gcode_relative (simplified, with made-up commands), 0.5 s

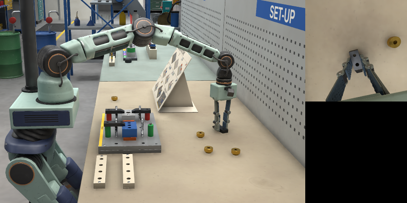R 694 96 24, 0 0 -100, -93 -36 0, 27. Base. Camera 254 -1526 630, 9 95 -29, 100 -9 1

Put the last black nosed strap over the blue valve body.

G91 G1 X-47.9 Y-16.9 Z43.5 A0.1 B-0.2 C7.8 S16.3
